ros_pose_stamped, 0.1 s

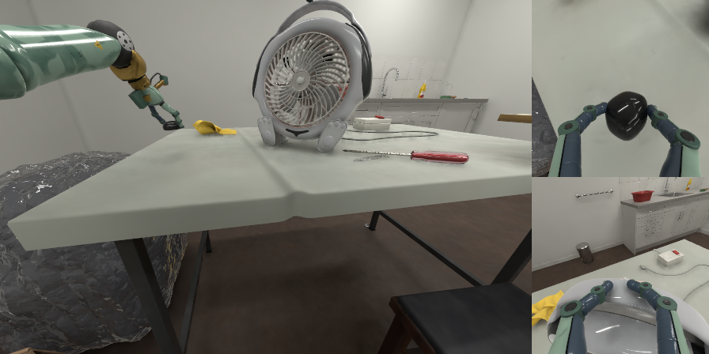R 681 -245 1112, 86 -34 -38, -38 -92 -3, 13, tips 0 -12 96, 0 11 96. L 633 136 825, 45 -29 -84, -55 -83 -1, 36, tips 0 31 96, 0 -16 96. Head -10 23. Camera 131 -16 878, 90 -17 -39, -18 -98 0
right_pose: {position: {x: 0.6810, y: -0.2449, z: 1.1116}, orientation: {x: 0.814, y: -0.169, z: 0.548, w: 0.097}}
right_gripper: {position: 0.0127}
right_thumb: {thumb_x: 0.0000, thumb_y: -0.0124, thumb_z: 0.0963}
right_index: {index_x: 0.0000, index_y: 0.0113, index_z: 0.0964}
left_pose: {position: {x: 0.6334, y: 0.1359, z: 0.8249}, orientation: {x: 0.919, y: -0.278, z: 0.270, w: 0.075}}
left_gripper: {position: 0.0360}
left_thumb: {thumb_x: 0.0000, thumb_y: 0.0306, thumb_z: 0.0959}
left_index: {index_x: 0.0000, index_y: -0.0163, index_z: 0.0965}
head: {pan: -0.181, tilt: 0.401}

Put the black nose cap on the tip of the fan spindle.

right_pose: {position: {x: 0.6820, y: -0.2447, z: 1.0986}, orientation: {x: 0.823, y: -0.165, z: 0.535, w: 0.102}}
right_gripper: {position: 0.0125}
right_thumb: {thumb_x: 0.0000, thumb_y: -0.0115, thumb_z: 0.0962}
right_index: {index_x: 0.0000, index_y: 0.0108, index_z: 0.0965}
left_pose: {position: {x: 0.6227, y: 0.1081, z: 0.8452}, orientation: {x: 0.890, y: -0.300, z: 0.332, w: 0.084}}
left_gripper: {position: 0.0207}
left_thumb: {thumb_x: 0.0000, thumb_y: 0.0217, thumb_z: 0.0952}
left_index: {index_x: 0.0000, index_y: -0.0032, index_z: 0.0924}
